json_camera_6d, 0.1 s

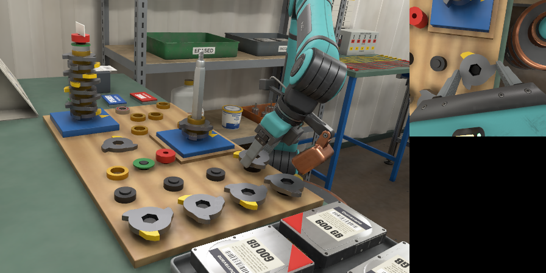R 117 40 846, -43 69 58, 61 -26 75, 81. Camera 1255, 8 -92 -38
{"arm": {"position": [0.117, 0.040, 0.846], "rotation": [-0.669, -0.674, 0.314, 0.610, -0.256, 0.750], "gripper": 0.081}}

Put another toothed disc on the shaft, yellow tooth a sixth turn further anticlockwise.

{"arm": {"position": [0.116, -0.003, 0.833], "rotation": [-0.659, -0.678, 0.325, 0.624, -0.252, 0.740], "gripper": 0.066}}
